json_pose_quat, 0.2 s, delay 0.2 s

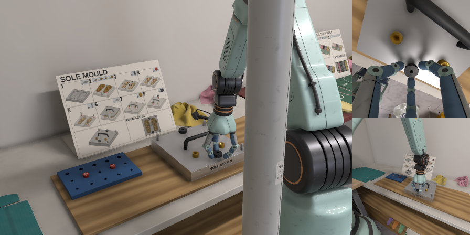R 384 -145 71, 3 0 -100, 0 -100 0, 36, tips 0 -26 146, 23 13 147, -23 13 146. Base. Camera -297 527 657, 73 -53 -44, -58 -82 3
{"arm": {"position": [0.384, -0.145, 0.071], "rotation": [0.000, -1.000, 0.002, -0.013], "gripper": 0.036, "thumb": [0.000, -0.026, 0.146], "index": [0.023, 0.013, 0.147], "middle": [-0.023, 0.013, 0.146]}, "base": [0.000, 0.000, 0.000]}

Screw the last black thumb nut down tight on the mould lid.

{"arm": {"rotation": [-0.006, -0.901, -0.434, -0.009], "index": [0.022, 0.013, 0.146], "middle": [-0.022, 0.013, 0.146]}}
